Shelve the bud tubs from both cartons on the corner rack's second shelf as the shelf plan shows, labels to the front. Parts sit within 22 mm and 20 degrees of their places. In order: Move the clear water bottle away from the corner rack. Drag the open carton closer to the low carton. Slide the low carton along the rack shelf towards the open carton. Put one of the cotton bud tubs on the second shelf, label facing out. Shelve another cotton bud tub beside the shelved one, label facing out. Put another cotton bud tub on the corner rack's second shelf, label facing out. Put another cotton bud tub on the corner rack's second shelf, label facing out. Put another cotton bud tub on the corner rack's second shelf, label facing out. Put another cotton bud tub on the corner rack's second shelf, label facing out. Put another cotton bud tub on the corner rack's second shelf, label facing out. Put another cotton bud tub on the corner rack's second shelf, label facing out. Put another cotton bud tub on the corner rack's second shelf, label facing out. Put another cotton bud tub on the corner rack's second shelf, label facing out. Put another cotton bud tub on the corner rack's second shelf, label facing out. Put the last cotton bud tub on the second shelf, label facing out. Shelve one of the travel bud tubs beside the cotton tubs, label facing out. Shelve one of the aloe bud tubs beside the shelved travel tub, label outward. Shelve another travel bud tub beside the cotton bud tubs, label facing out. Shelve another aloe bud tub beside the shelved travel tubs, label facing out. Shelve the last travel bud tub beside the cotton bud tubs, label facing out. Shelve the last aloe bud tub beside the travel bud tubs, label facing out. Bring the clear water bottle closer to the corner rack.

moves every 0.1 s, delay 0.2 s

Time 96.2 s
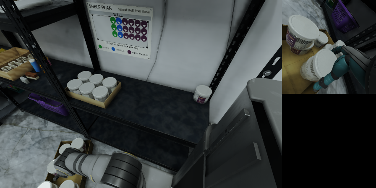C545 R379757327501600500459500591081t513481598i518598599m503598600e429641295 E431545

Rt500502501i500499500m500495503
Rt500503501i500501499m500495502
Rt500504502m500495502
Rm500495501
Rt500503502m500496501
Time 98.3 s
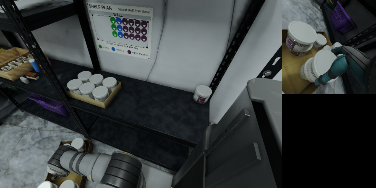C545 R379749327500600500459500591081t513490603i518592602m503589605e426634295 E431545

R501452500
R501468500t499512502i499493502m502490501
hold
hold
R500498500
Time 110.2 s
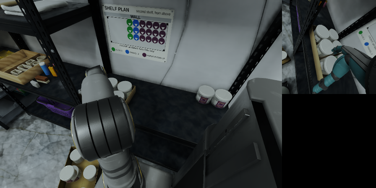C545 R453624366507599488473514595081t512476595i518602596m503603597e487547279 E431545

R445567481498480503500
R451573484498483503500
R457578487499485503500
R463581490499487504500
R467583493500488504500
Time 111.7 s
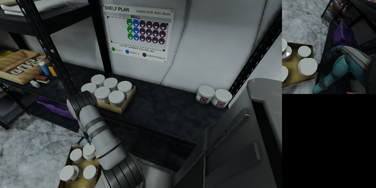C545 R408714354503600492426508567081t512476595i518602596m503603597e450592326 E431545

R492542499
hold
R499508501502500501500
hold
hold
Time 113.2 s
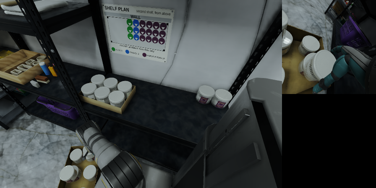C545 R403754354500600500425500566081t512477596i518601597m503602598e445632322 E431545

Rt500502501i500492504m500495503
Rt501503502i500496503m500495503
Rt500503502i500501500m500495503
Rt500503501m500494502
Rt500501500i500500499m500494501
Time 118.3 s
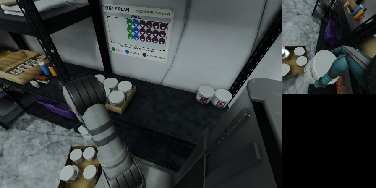C545 R423671354504599487440513579081t512486601i518591603m503585605e467559309 E431545

R550422498499516498500
R555426500499518498500
R560430503500519498500
R566437507500520498500t499509502i498486504m501491501
R572444511500521498500
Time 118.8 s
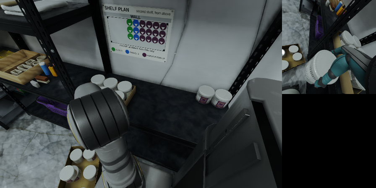C545 R441640353504599484458516589081t512486601i518591603m503585605e484547283 E431545

R577453515500523498500
R581462519501524498500
R584472524501525498500
R586481528502526498500
R587490531502526498500
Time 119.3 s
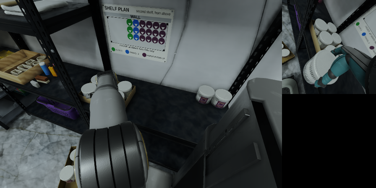C545 R470621357501599485486515598081t512486601i518591604m503585606e492548266 E431545

R587498533502526499500
R586504535502526499500
R586509536502526498500
R585513537503526498500
R585516538503526498500
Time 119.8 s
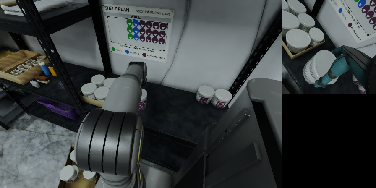C545 R503618369497599487520513597081t512486601i518591604m503585606e491547272 E431545

R584518538504527498500
R583520539504528497500
R583520538504528497500
R583519538504529496500
R584517537504531496500
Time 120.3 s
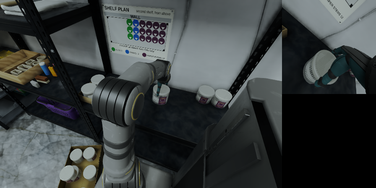C545 R535625383495600492553509584081t512486601i518591604m503585606e491550295 E431545

R583515536504532495500
R579516534504529495500
R572518532504524495500
R559522527503516496500
R545525523
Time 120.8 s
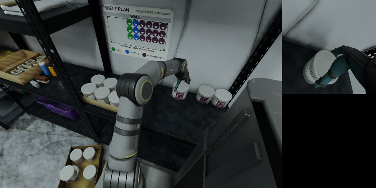C545 R568631397497600498582503557081t512486601i518591604m503585606e498564320 E431545

R530525516
R518522511
R509514506
hold
R501502501
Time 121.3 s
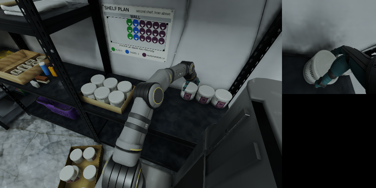C545 R583640404500600500588500548081t512486601i518591604m503585606e509582330 E431545

hold
hold
hold
R499501500t500504501i499493502m500495500
R499500500t500499500i500499500m500500501
Rt500499499i500501499m500501500
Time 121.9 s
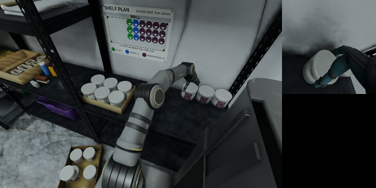C545 R584641404500600501588499548081t512486601i518591604m503584606e510583331 E431545

Rt500499499i500502499m500501500
Rt499499499i500503499m500502500
Rt499498499i500503499m500503500
Rt500493496i500506496m500512494
R499498500
R499489500t500497498
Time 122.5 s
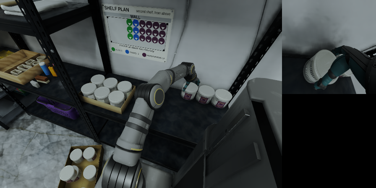C545 R584641404500600500588500548081t512483599i518595602m503588606e510583331 E431545

R498479499t500501500m500504497
R493470495t500501500i500502498m500503497
R487468491t500498499i500503498m500504497
R481470489i500503498
R480475488t500498499
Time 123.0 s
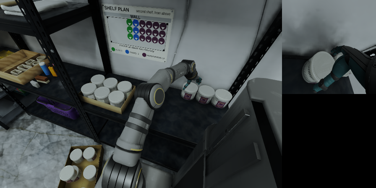C545 R583636404500600500588500548081t512479597i518599598m503599599e510582330 E431545

R485483491
hold
hold
hold
hold
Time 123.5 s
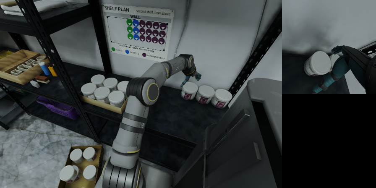C545 R578628400500600500588500548081t513476596i518602596m503602597e504573326 E431545

R499499500
hold
R499498500
R498498500
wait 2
R499499500
hold
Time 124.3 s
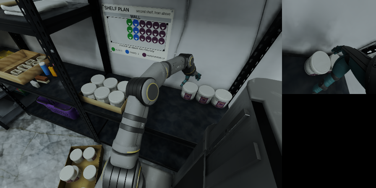C545 R577627400500600500588500548081t513476596i518602596m503602597e504573326 E431545

hold
R479498498498493501500
R457497495496486502500
R433494492495478503500
R420492488494473503500
R413490485495470502500
R411488482496469502500
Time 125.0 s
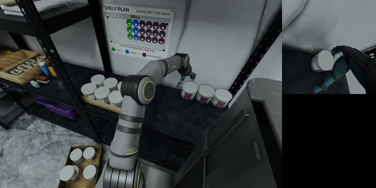C545 R570627399499600498584502555081t513476596i518602596m503602597e499567322 E431545

R410487480497469501500
R410486478498469501500
R411487475498469501500
R411488474499469501500
R412491472499469501500
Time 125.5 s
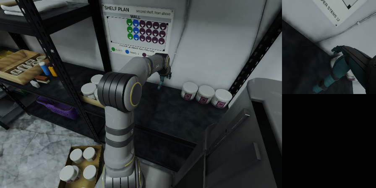C545 R533622393499600492552507585081t513476596i518602596m503602597e489553304 E431545

R412493471500469501500
R412497470500469501500
R412500469500469502500
R413505468500470502500
R414510468500470502500
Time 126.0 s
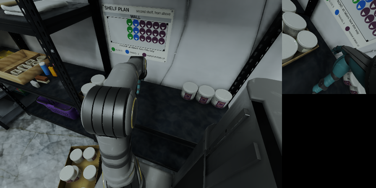C545 R499619383502600492513508599081t513476596i518602596m503602597e489548285 E431545

R416516467500471502500
R417522467499472502500
R419529467499473502500
R422535467499474502500
R425542467499476501500
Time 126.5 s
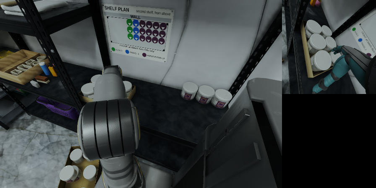C545 R465623371503600494473507596081t513476596i518602596m503602597e490547278 E431545

R428547467498477501500
R432552468498479501500
R436557469498481501500
R440562470499483500500
R442565470499485500500
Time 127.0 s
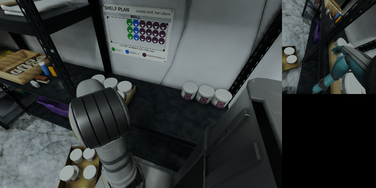C545 R435639358504600493443508581081t513476596i518602596m503602597e483548285 E431545

R446568470499487500500
R449571470499488500500
R452573471499490500500
R454575471499492500500e446545533
R457576471500493500500
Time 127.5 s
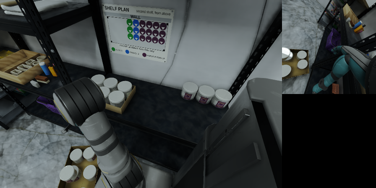C545 R413664347507600493427510568081t513476596i518602596m503603597e467555300 E431545

R459578470500495500500
R461579470501496501500
R463579468
R465578467502500502500
R466578465503502503500
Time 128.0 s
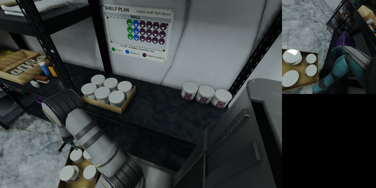C545 R396694335508599493421511560081t513476596i518602596m503603597e446575310 E431545

R466576463504504504500
R467574461505505505500e469578468
R471565462505506506500
R476553468504506505500
R485534478503505504500
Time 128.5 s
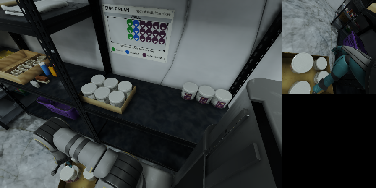C545 R382724321505600496422506562081t513476596i518602596m503603597e429603303 E431545

R492518489
R497507496
hold
hold
hold
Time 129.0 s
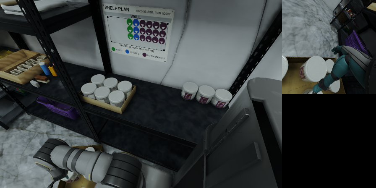C545 R376738313500600500425500566081t513476596i518602596m503603597e425618294 E431545

hold
hold
R500500501
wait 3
R501514500
R501528500
R501539500
R500541500
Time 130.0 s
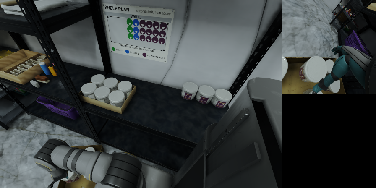C545 R375739313500600500425500566081t513476596i518602596m503603597e425619294 E431545

R500535500
R500528500t500502501i500497502m501498502
R500518500t500505503i500494503m501495503
Ri500494503m500495503
Ri500496503m500495503
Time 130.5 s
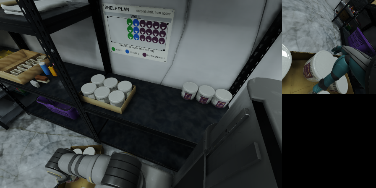C545 R375753313500600500425500566081t513476596i518602596m503602598e428634292 E431545

Ri500498502m500496503
Rt500502501i500503499m500496503
Rt500502501m500495503
R500500500t500503502m500495503
Rt500503502m500495502
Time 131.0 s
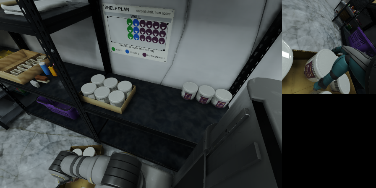C545 R375756313500600500425500566081t513482599i518597600m504596602e429637292 E431545

Rt500503502m500494501
Rt500505503m500494501
Ri500498501m500499500
Rt500508502i500493503m500498501
Rt500514503i500490504m500495501
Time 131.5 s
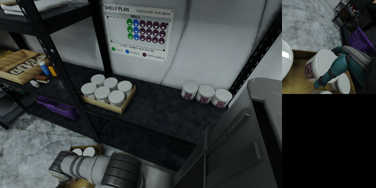C545 R375756313500600500425500566081t512485601i518600598m503589605e429638291 E431545

Rt500516503i500489504m500492501
Rm500490501
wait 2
Ri499494502
R500497500
R500491500
R500481500
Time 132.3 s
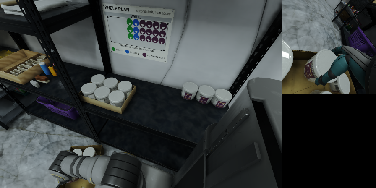C545 R375756313500600500425500566081t513491603i518592601m503589605e429638291 E431545

R500470500
R500458500
R500447500
R500443500
R501447500
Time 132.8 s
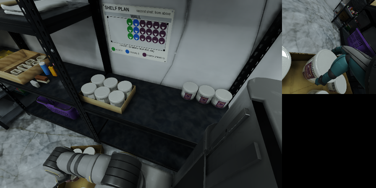C545 R375748313500600500425500566081t513490603i518592602m503589605e426629293 E431545

R501460500
R501476500
Rt498512503i499495502m502491501
hold
hold
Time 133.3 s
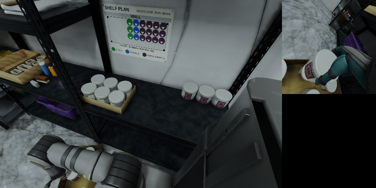C545 R376730313500600500425500566081t513490603i518592602m503589605e425610294 E431545

hold
R508484511498499499500
R517469521496499498500
R527450532495499498500t501513502m500491501
R534439535494499497500
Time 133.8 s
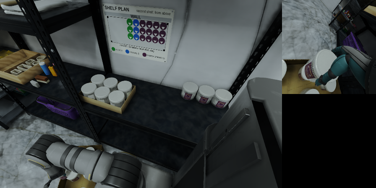C545 R376729313500600500425500566081t511489603i518593602m504589606e425608294 E431545

R537431534495498497500
R539427531495498496500t499510502m501489501
R539424527496498496500
R540423524496499496500
R541423521497499496500
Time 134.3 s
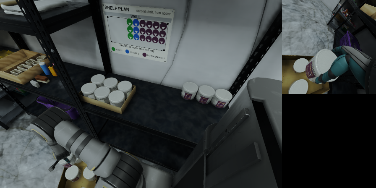C545 R388706325503600493424507564081t513492603i518594601m503591605e436584306 E431545

R542423519497499496500
R543424518t498510501m502488501
R545424518498499497500
R547426517498499497500
R550428517498499497500
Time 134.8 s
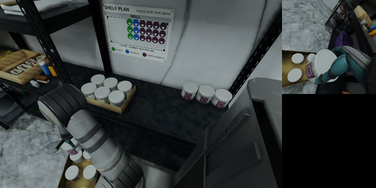C545 R404676334508599489423513563081t513491603i518594601m503590606e458560301 E431545

R553430517498499497500t497507501i499492502
R556433518
R559436519
R562440521499500499500
R566445523499501499500
